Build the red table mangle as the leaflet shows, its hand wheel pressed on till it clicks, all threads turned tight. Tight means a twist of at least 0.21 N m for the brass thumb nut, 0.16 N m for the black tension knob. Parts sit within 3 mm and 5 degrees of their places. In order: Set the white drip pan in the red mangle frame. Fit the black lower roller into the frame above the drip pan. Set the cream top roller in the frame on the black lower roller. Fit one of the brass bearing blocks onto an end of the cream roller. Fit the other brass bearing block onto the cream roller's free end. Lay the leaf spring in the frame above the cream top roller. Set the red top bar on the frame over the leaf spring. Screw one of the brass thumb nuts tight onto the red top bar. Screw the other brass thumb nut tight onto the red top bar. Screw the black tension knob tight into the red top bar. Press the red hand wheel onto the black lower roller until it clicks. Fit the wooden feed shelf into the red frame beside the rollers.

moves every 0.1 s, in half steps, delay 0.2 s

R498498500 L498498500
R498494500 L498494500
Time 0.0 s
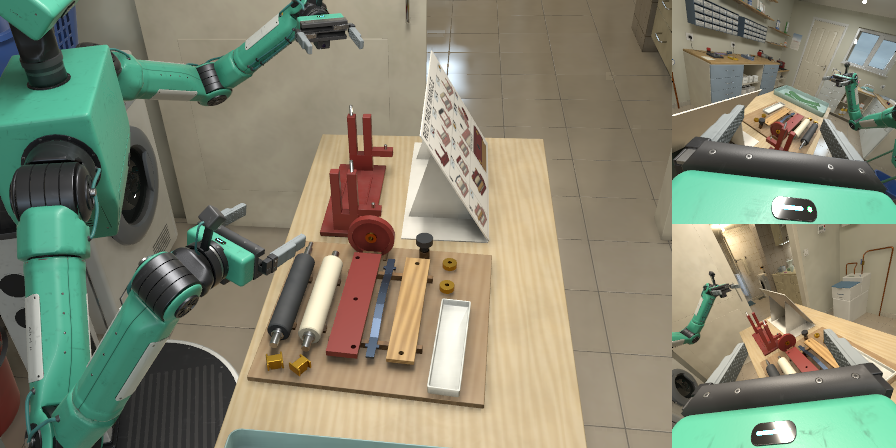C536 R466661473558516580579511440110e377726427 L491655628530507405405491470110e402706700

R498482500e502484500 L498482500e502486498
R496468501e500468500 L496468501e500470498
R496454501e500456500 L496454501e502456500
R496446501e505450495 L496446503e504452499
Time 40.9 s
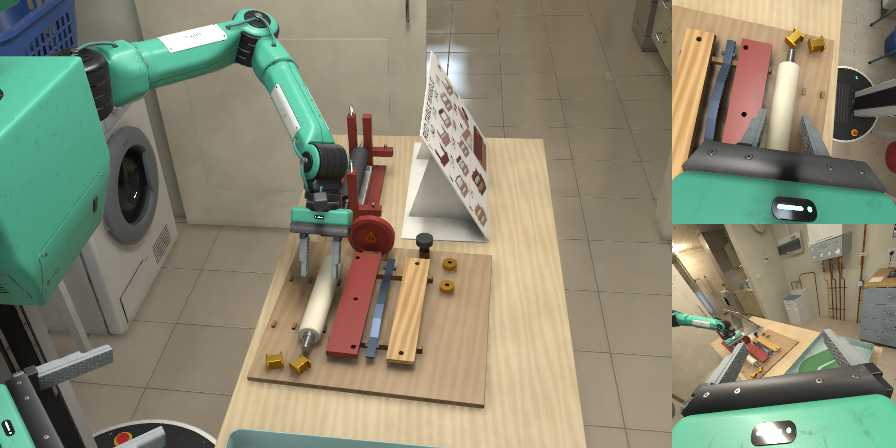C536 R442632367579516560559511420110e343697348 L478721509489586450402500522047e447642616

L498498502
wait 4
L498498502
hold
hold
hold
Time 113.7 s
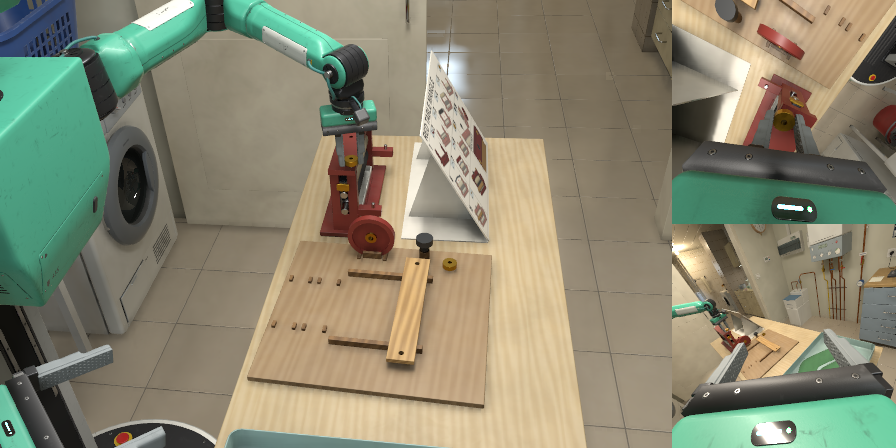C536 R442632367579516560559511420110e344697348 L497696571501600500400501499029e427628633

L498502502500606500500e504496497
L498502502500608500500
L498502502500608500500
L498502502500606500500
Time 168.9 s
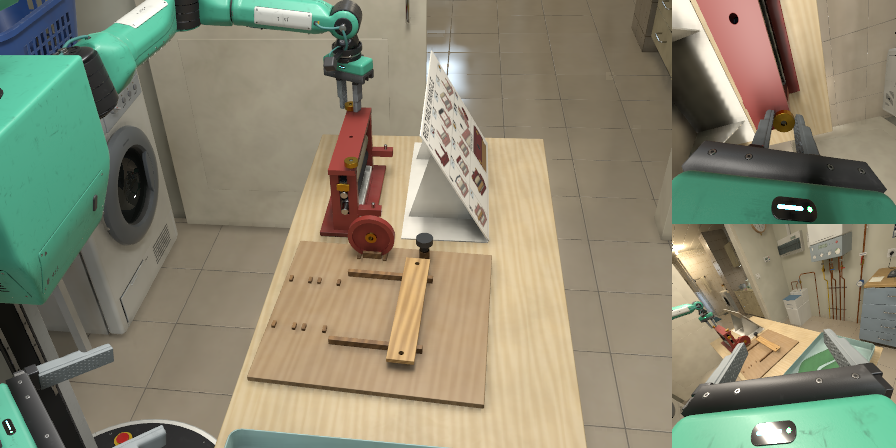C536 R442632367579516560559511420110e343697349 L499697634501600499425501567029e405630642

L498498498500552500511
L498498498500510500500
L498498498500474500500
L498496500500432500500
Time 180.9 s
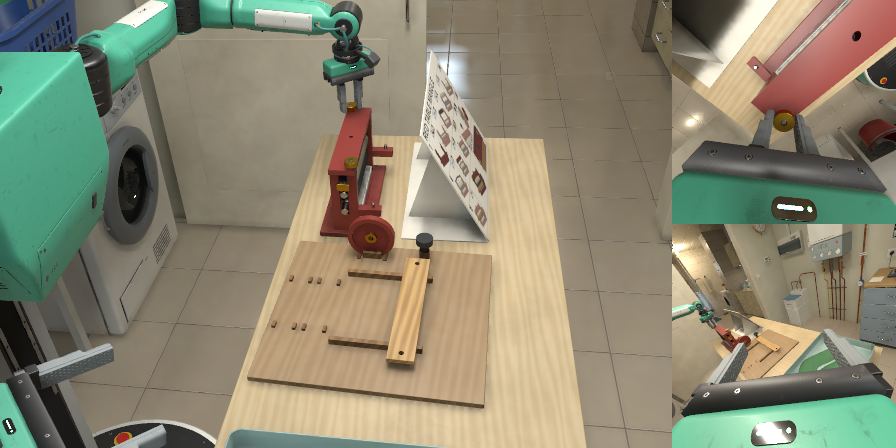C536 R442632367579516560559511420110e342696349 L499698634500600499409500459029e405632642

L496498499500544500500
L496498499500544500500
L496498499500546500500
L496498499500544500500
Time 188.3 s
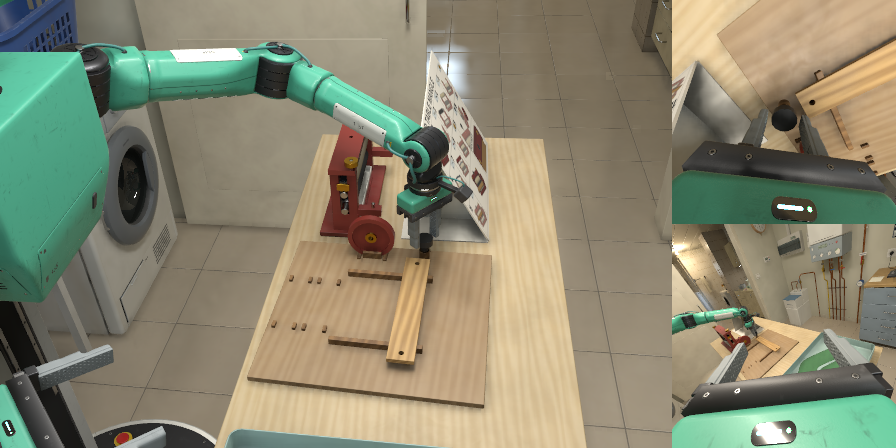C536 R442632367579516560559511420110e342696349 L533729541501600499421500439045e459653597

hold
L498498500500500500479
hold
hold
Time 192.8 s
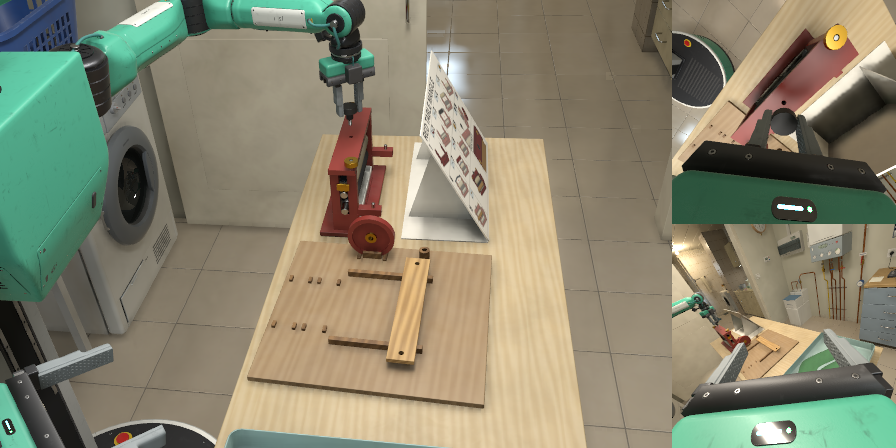C536 R442632367579516560559511420110e342696349 L498683603500600500592500540034e412633640

hold
L498500500
L498504500
L498508500
L498510500
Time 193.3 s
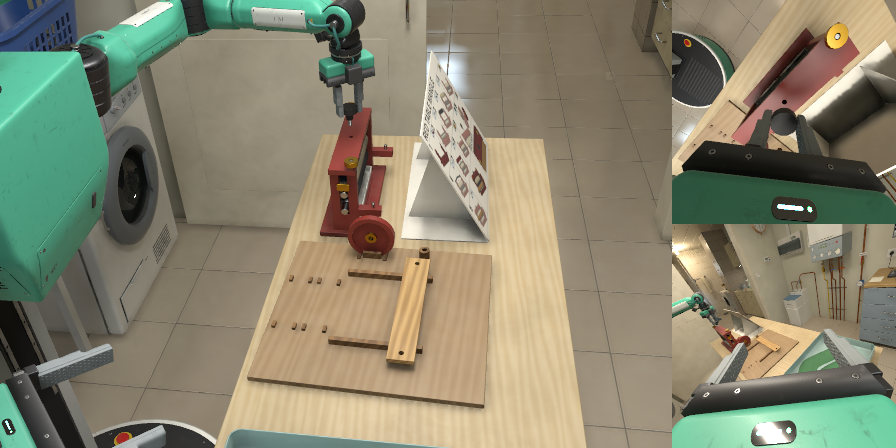C536 R442632367579516560559511420110e342696349 L497684602500600500592500540034e412633640

L498510500
L496510501500500498500e500494502
L496510501
L498508500
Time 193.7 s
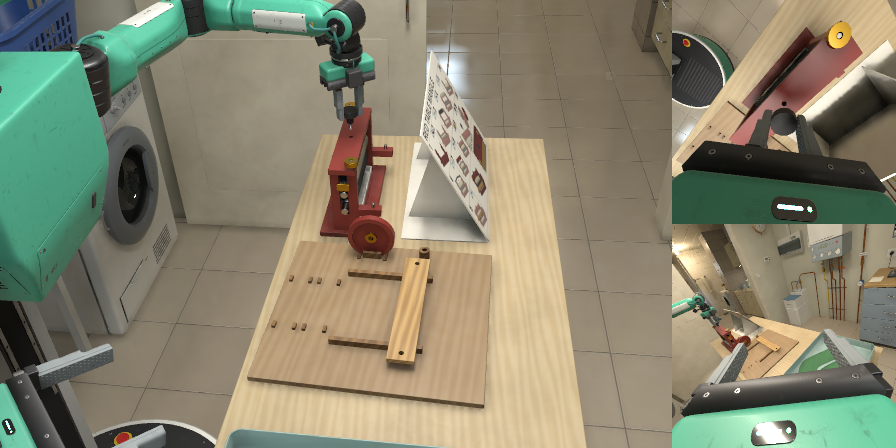C536 R442632367579516560559511420110e342696349 L498686603500600500592500540034e412633640

L498510500
L498510500
L498510498
L498508498
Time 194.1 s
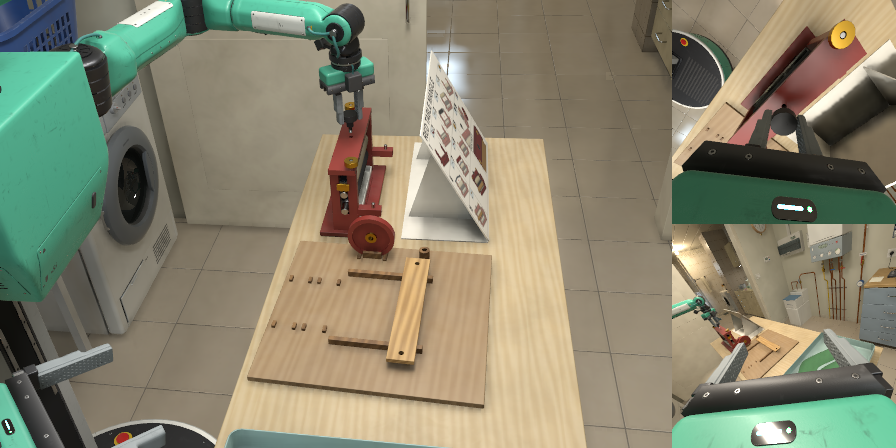C536 R442632367579516560559511420110e342696349 L497688603501600500592499540034e411633640

L498508500
L498510500
L498510500
L498510500
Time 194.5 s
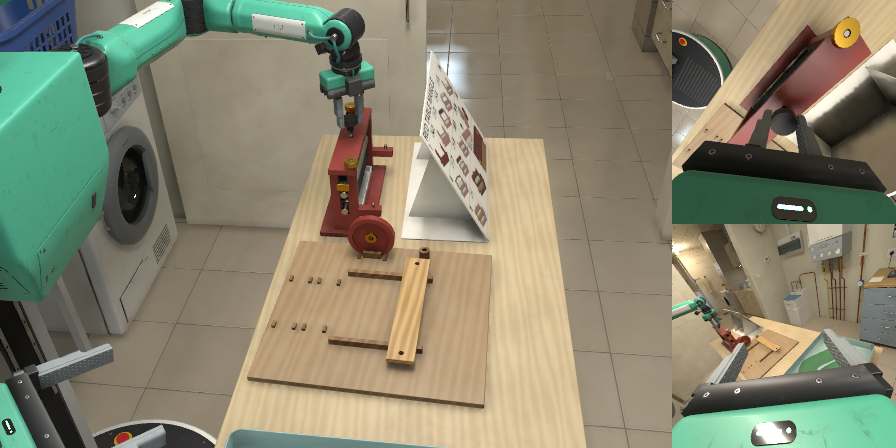C536 R442632367579516560559511420110e342696349 L497691603501600499592499540034e411633640

L498510500
L498508498
hold
hold
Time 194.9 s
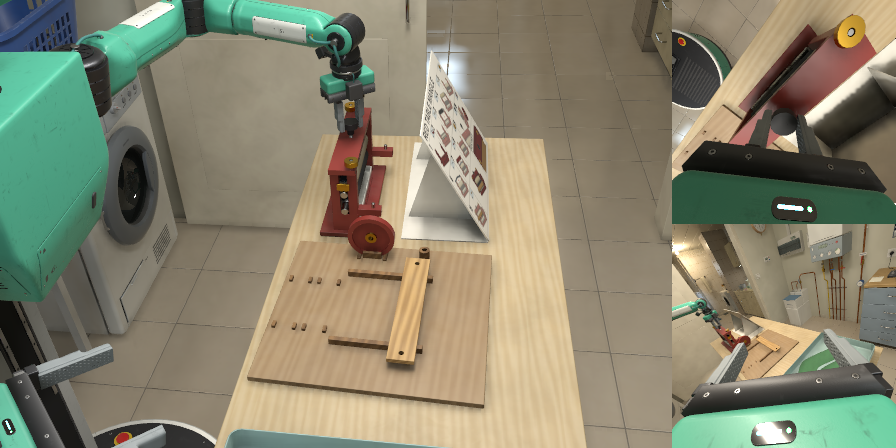C536 R442632367579516560559511420110e342696349 L498693603501600499592499540034e411633640

L498500500500516500500
L498500500500538500500
L496500501500568500500
L496500499500592500500
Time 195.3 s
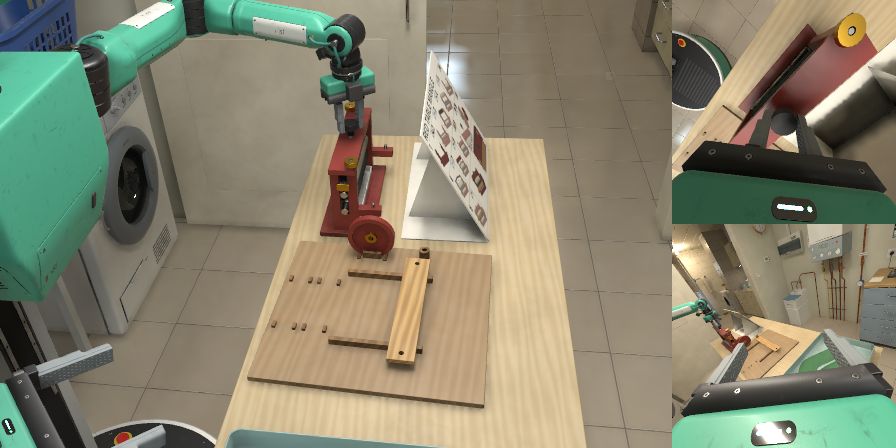C536 R442632367579516560559511420110e342696349 L498694603501600499593500536034e411633640

L496500499502604500500
L498500498502606500500
L498500498500608500500
L496500499500608500500
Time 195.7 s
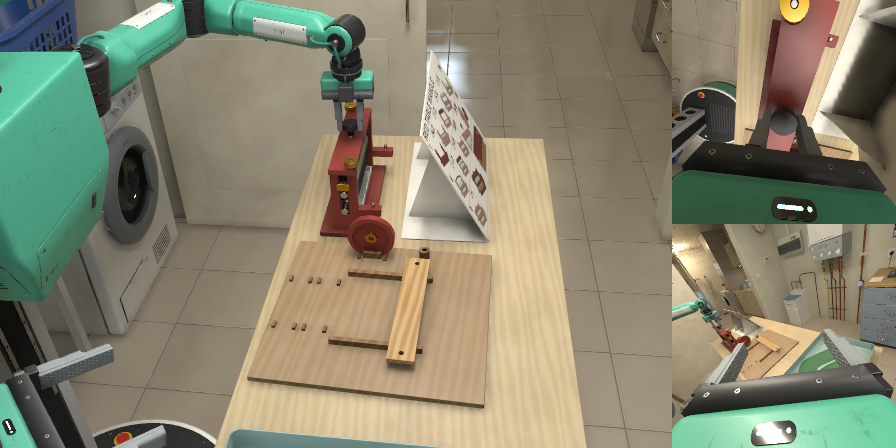C536 R442632367579516560559511420110e342696349 L498694603501600500598499478034e411634640

L496500501500608500500
L496500501500608500500e502492502
L496500499500606500500
L496500499500606500500
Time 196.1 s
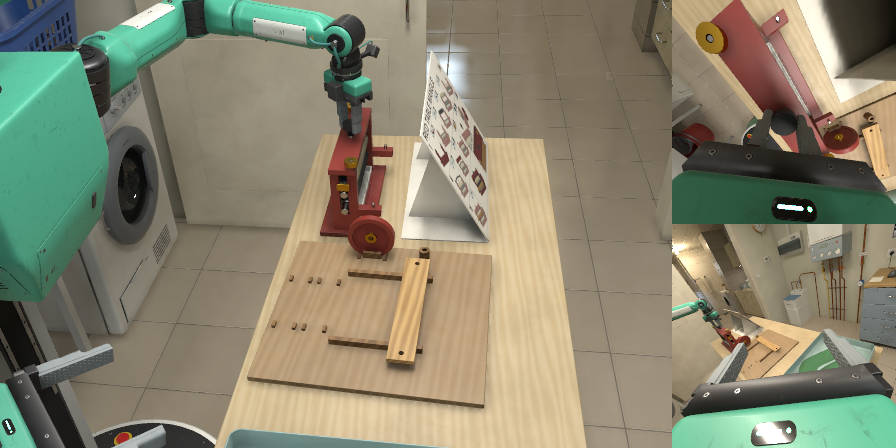C536 R442632367579516560559511420110e342696349 L498694603501600500554499416034e411634640

L496500499500608500500
L496500501500608500500
L496500501502608500500
L496500501502606500500
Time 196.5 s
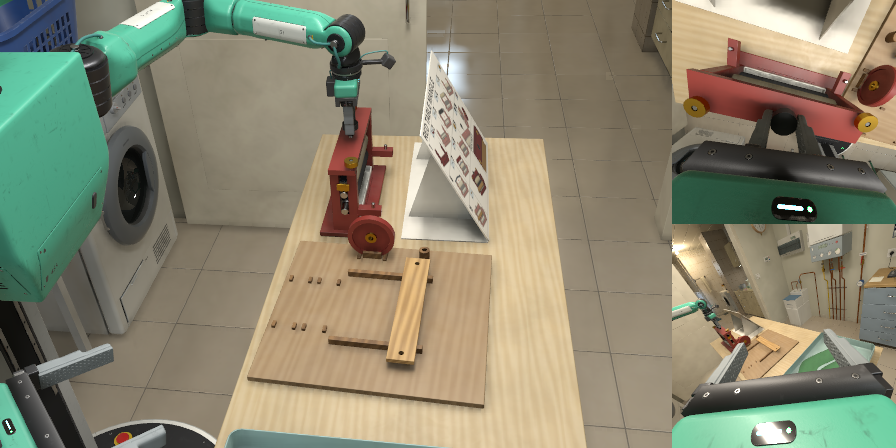C536 R442632367579516560559511420110e342696349 L498694603501600499481500402034e411633640

L496500501502606500500
L498500500502606500500
L498500500502606500500
L498500500502608500500
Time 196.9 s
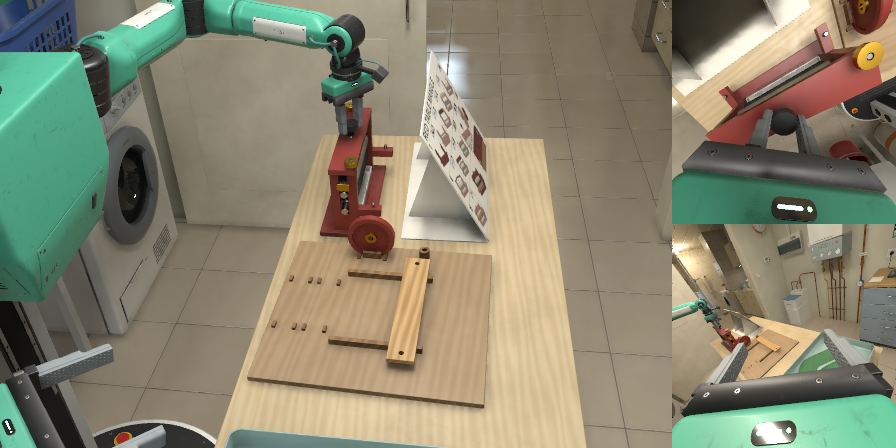C536 R442632367579516560559511420110e342696349 L498694603501600499418500443034e411634640

L498500500502608500500e506496499
L498500500502606500500
L498500500500606500500
L496500501500606500500
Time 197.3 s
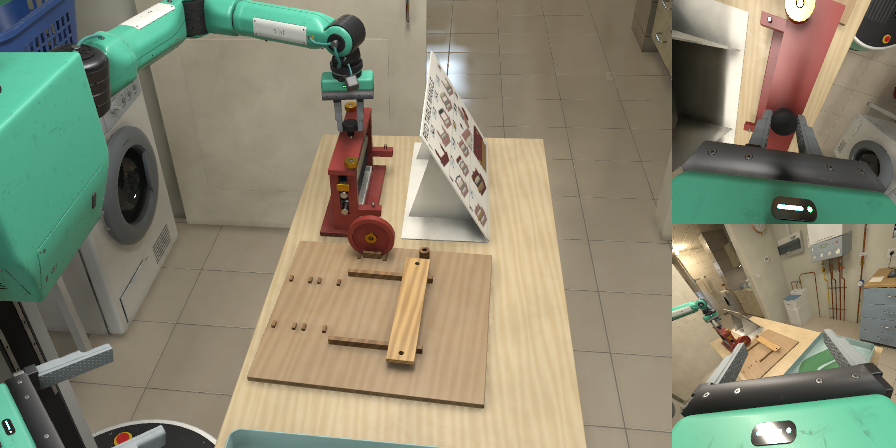C536 R442632367579516560559511420110e342696349 L498694603501600499401501517034e411634640

L496500501500606500500
L498500500500606500500
L498500500500606500500
L498500500502602500500
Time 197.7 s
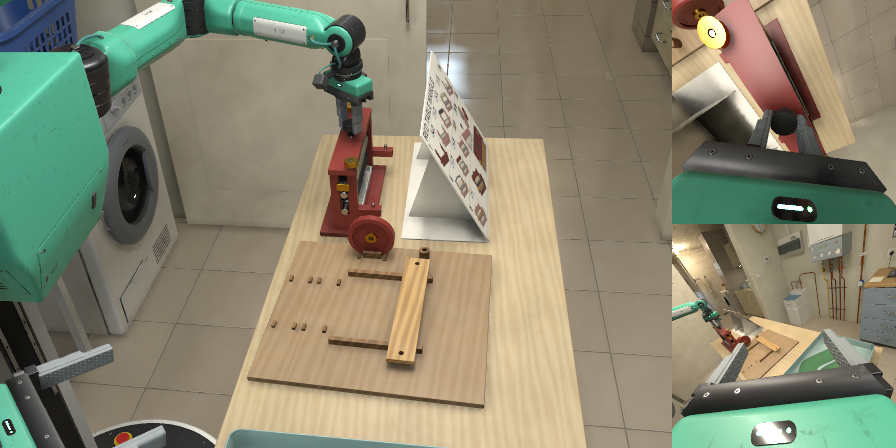C536 R442632367579516560559511420110e342696349 L498694603500600499441501581034e411634640

L498500500500580500500
L498500500500552500512
L498500500500510500500e504496499
L498500500500472500500e502494500
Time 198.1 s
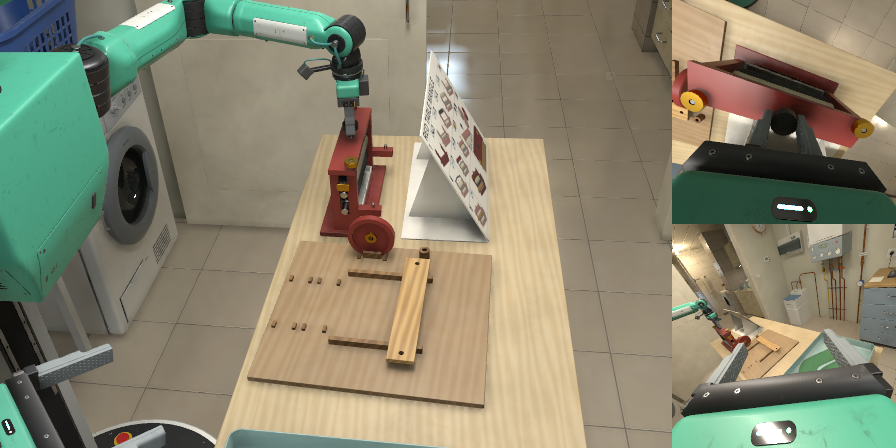C536 R442632367579516560559511420110e342696349 L498694603500600499507501600034e412634640

L498498500500432498500
L496498499500404498500
L498498498500390500500
L498498500500388500500
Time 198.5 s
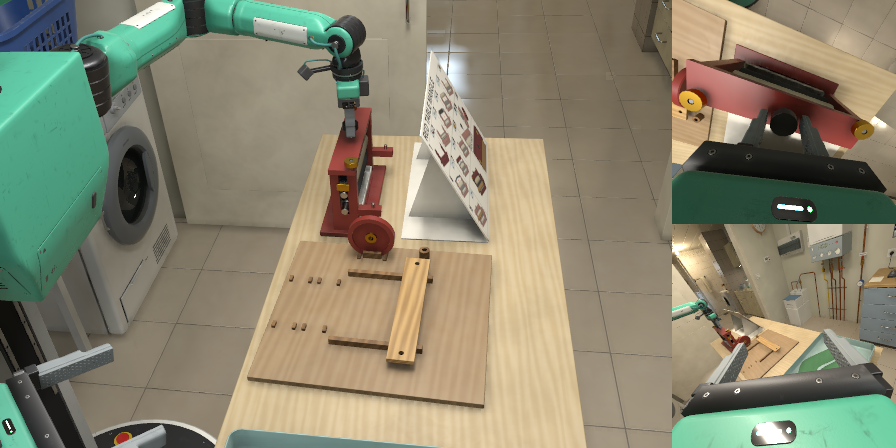C536 R442632367579516560559511420110e342696349 L498694603501600499492501600046e411633640

L498498500500388500500
L498498500500388500500
L498498500500388500500
L498498500500386500500e500494502
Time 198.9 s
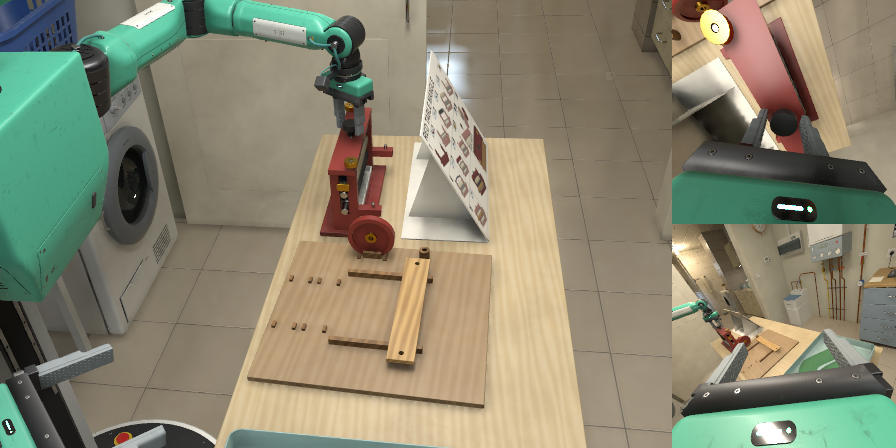C536 R442632367579516560559511420110e342696349 L497694603501600500423501563046e411634640

L498498500500388498500
L498496500500388498500
L496498499500388500500
L498498498498388500500
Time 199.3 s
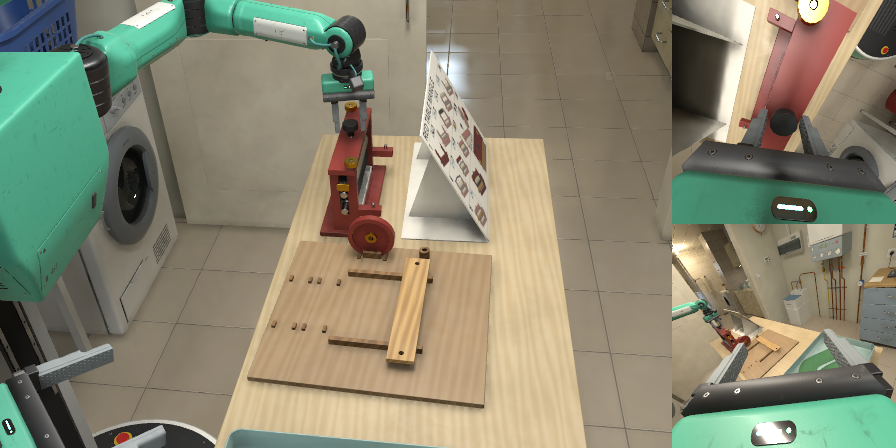C536 R442632367579516560559511420110e342696349 L498694603501600500401501487046e412633640

L498500500500388498500
L498498500500388498500
L498498500500388500500
L498498498500386500500
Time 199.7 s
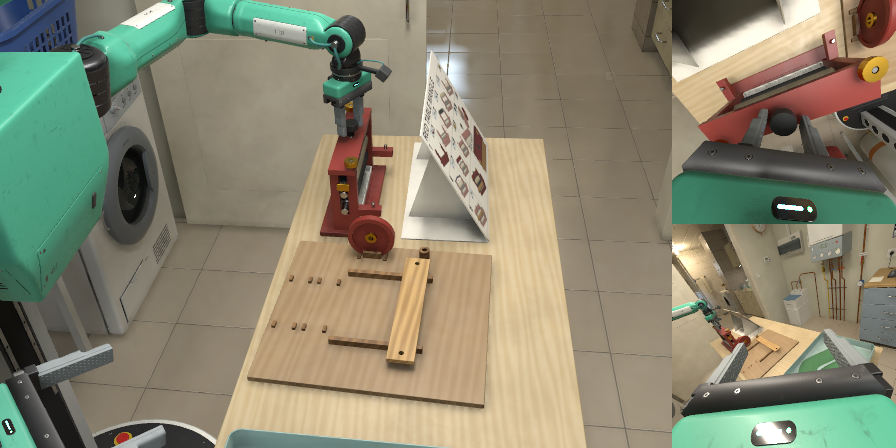C536 R442632367579516560559511420110e342696349 L497694603501600500441500419046e411634640

L498498498500386500500e506496499
L498498500500388500500
L498498500500388500500
L498500500500388500500
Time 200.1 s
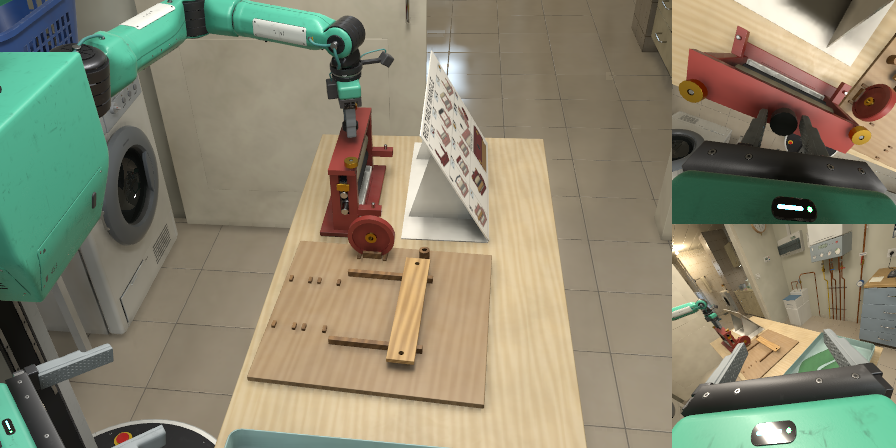C536 R442632367579516560559511420110e342696349 L497694603501600500529500404046e411633640

L498498500500388498500
L498498500500388498500
L498498498500388500500
L498498498498388500500
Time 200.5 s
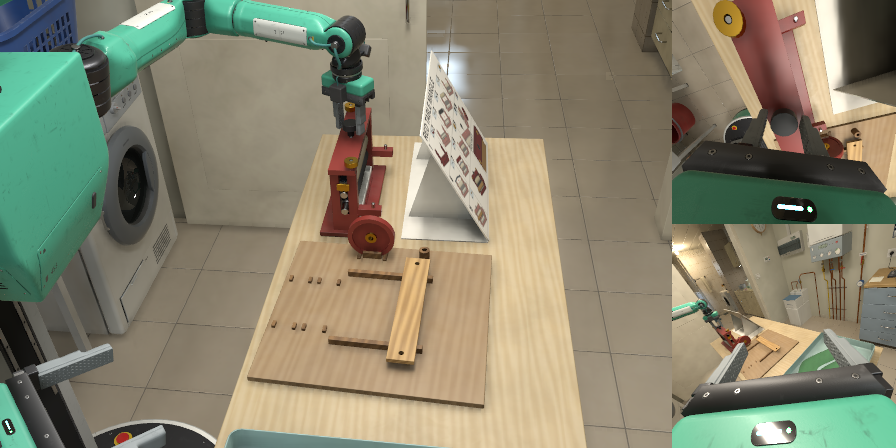C536 R442632367579516560559511420110e342696349 L498694603501600500584499446046e411634640

L498498500498388500500e506496499
L498498500500392500500
L498496500500416500500
L498498500500444500500
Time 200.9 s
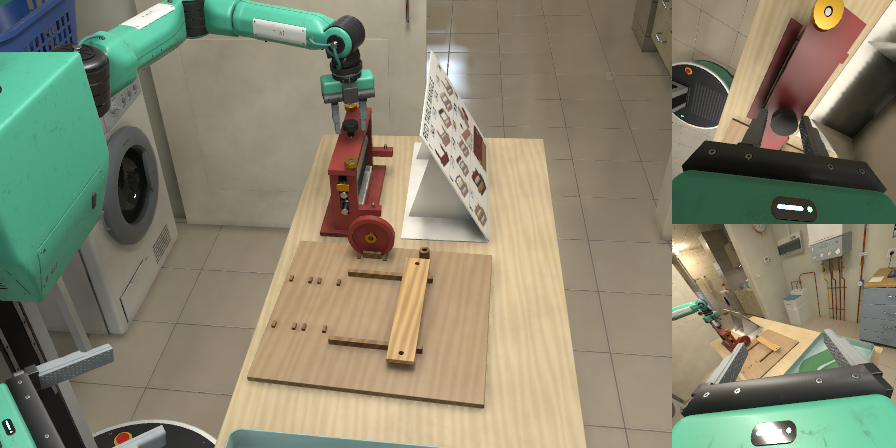C536 R442632367579516560559511420110e342696349 L497694603501600499597499524046e411634640

L498498500500472500500
hold
hold
hold
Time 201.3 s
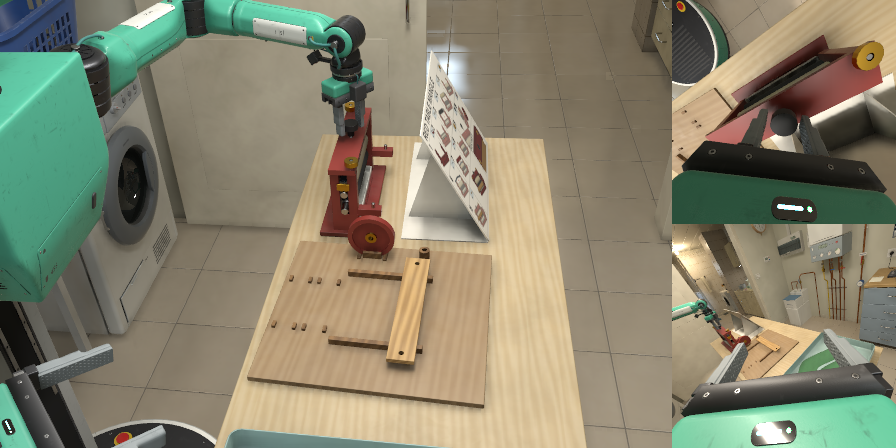C536 R442632367579516560559511420110e342696349 L498694603501600500577500564046e411634640

L498498500500516500478
L498498500500538500500
L496498501500568500500
L496498499500594500500
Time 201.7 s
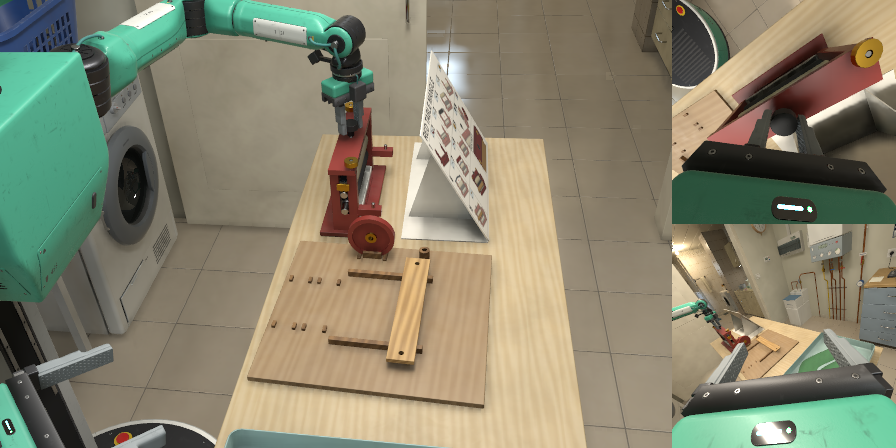C536 R442632367579516560559511420110e342696349 L498694603501600500581500558035e411634640

L496498499500608500500
L498498498500610500500
L498498500500610500500e506494499
L496498501500610500500
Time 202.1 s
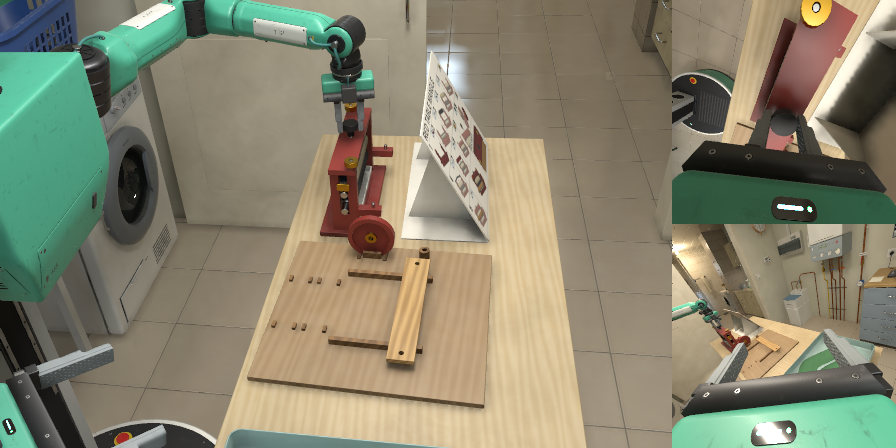C536 R442632367579516560559511420110e342696349 L498694603501600499599499484035e411634640

L496498501500612500500
L496498501502610500500
L498498500500610500500
L498498500500610500500
